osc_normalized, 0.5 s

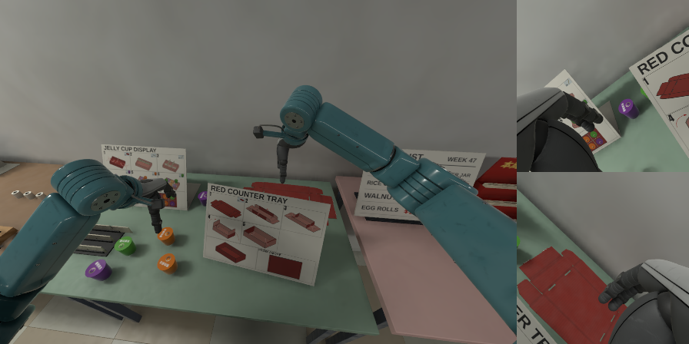R 520 -118 1154, -20 5 -98, 96 -17 -21, 76, tips 15 1 124, 21 91 125, 4 93 125. L 443 222 1103, 0 0 -100, -100 0 0, 96, tips 15 12 123, 21 -106 124, 4 -106 125. Base. Camera 120 -8 1490, 77 -7 -64, -9 -100 0

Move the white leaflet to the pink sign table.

[0.048, 0.232, -0.244, 0.044, 0.254, -0.222, 0.27, 0.000, 0.108, 0.002, 0.000, -0.099, 0.001, 0.000, -0.099, 0.000, 0.000, 0.000, 0.000, 0.000, 0.000, 0.000, -1.00, 0.000, 0.000, 0.000, 0.000, 0.000, 0.000, 0.000, 0.000, 0.000, 0.000, 0.000, 0.000]
